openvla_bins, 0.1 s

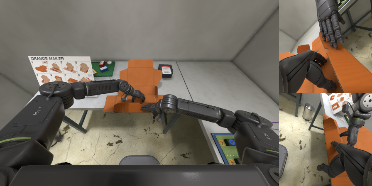R 83 147 596, 16 71 69, -76 -36 54, 81, tips 20 23 103, 22 121 81, 4 129 85, -9 121 82, -34 103 73. L -11 64 698, 0 61 79, -100 7 -5, 60, tips 13 -3 105, 18 -75 106, 3 -75 105, -11 -76 102, -23 -77 91. Base. Head 0 52. Camera 1451, 0 -62 -78

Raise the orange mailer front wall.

128 129 131 128 128 128 255 128 128 128 128 128 128 128 128 128 126 128 127 129 128 129 128 128 128 128 128 128 189 128 128 128 128 128 128 128 128 128 128 128 128 128 128 128 128 128 128 128 128
